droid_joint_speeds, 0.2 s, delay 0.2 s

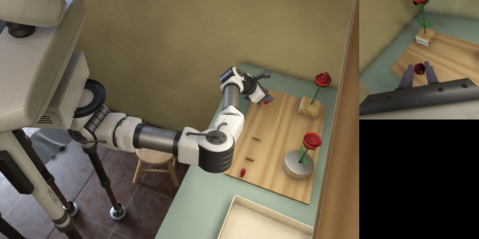R joints 20 96 -102 105 -139 61 83, 815 324 118, 71 30 -64, 38 -93 -1, 29. Torso joints 611. Base. Camera 527 -522 998, -4 62 -78, 100 7 0

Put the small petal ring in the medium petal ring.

[0.42, 0.17, 0.21, 0.07, 0.30, -0.04, -0.24, 0.78, 0.000, 0.000, 0.000, 0.00]
